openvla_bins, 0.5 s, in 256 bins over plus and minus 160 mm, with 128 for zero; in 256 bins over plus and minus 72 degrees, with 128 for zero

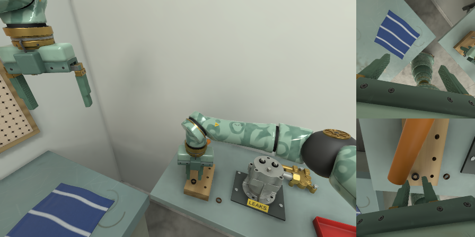R 56 201 586, 1 85 52, 100 4 -8, 28. L -269 -38 379, 0 84 54, 99 -6 9, 110. Base. Camera 1412, 0 -84 -54

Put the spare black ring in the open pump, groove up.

129 135 134 130 127 129 66 128 128 128 128 128 128 255 128 128 128
